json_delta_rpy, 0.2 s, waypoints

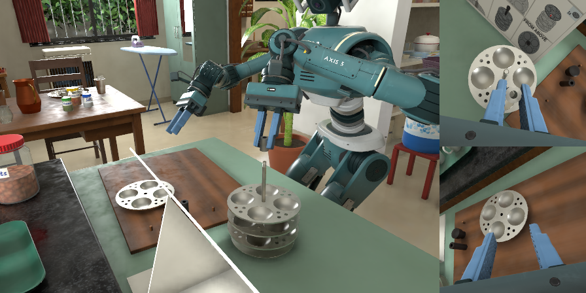R 582 159 961, 63 37 -68, 25 -93 -27, 45. L 407 459 1018, 31 39 -86, 78 -63 0, 18. Base. Camera 613 1061 1270, -17 -91 -38, -98 19 -3

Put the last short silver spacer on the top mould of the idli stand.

{"right": {"position": {"x": 0.3, "y": -0.1, "z": -0.3}, "rotation": {"roll": -0.2, "pitch": 0.0, "yaw": 0.8}}, "left": {"position": {"x": -8.8, "y": 6.0, "z": -1.3}, "rotation": {"roll": 0.0, "pitch": 0.2, "yaw": 0.4}, "grip": 0.00}, "base": {"forward": -0.1, "left": 0.0, "turn_left": 0.0}}
